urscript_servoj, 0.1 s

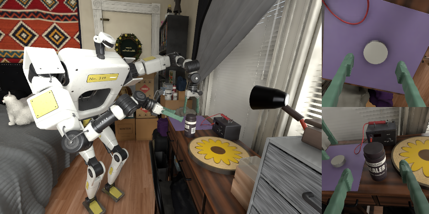R joints 74 1 -42 106 -48 -52 59, 617 167 934, 53 73 -42, 81 -59 0, 100. L joints 154 52 -124 98 -76 15 93, 580 446 882, 0 0 -100, -65 -76 0, 90. Torso joints 311. Camera 1020 -536 1225, -57 77 -29, 80 60 3
servoj([1.2934, 0.0232, -0.7325, 1.8524, -0.8375, -0.9129, 1.0218]) # right
rq_move(50) # right
servoj([2.6794, 0.9126, -2.1619, 1.7157, -1.3332, 0.2633, 1.6161]) # left
rq_move(70) # left
set_torso([0.311])

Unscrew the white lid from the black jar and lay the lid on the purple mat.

servoj([2.6892, 0.9083, -2.1559, 1.7103, -1.3506, 0.2749, 1.6119]) # left
